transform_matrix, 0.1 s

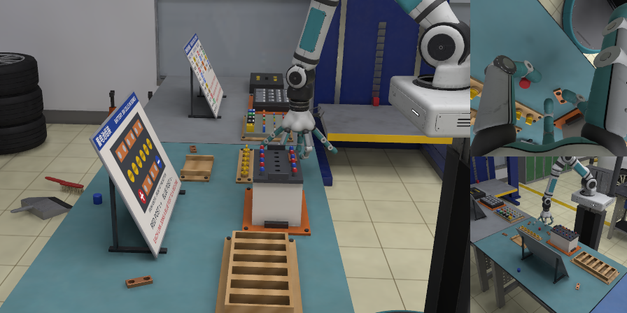R 399 -215 58, -1 0 -100, 28 96 0, 46, tips 0 -31 132, 112 -37 130, 18 25 132, -18 25 133, -113 -37 129. Base. Camera 661 1506 684, -4 -94 -34, -100 4 1
matrix: -0.961 0.276 -0.006 0.399 0.276 0.961 -0.001 -0.215 0.005 -0.003 -1.000 0.058; gripper: 0.046; thumb: 0.000 -0.031 0.132; index: 0.112 -0.037 0.130; middle: 0.018 0.025 0.132; ring: -0.018 0.025 0.133; little: -0.113 -0.037 0.129
base: 0.000 0.000 0.000

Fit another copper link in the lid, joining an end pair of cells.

matrix: -0.988 -0.157 0.003 0.424 -0.157 0.988 -0.002 -0.173 -0.002 -0.002 -1.000 0.054; index: 0.114 -0.037 0.128
